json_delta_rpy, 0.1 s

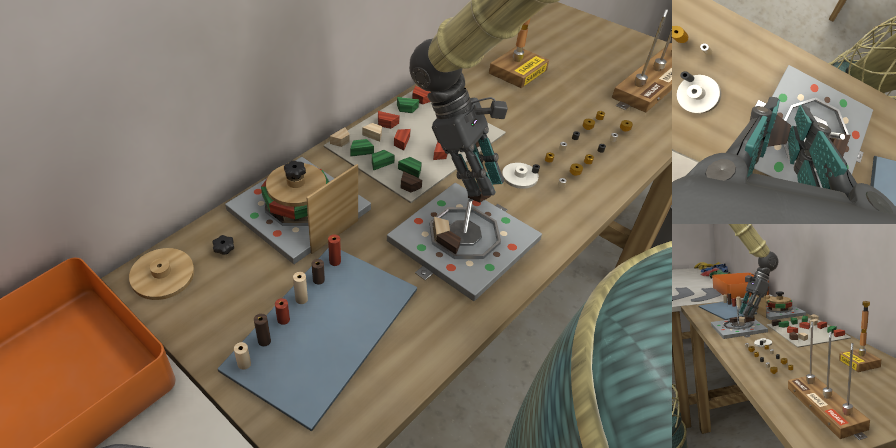R 669 -47 94, -35 -36 -87, -71 71 -1, 24. Camera -131 351 865, 69 -11 -71, -18 -98 -2

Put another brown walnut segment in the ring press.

{"arm": {"position": {"x": -9.9, "y": 1.2, "z": -3.6}, "rotation": {"roll": 0.0, "pitch": -0.3, "yaw": -3.3}, "grip": 0.16}}
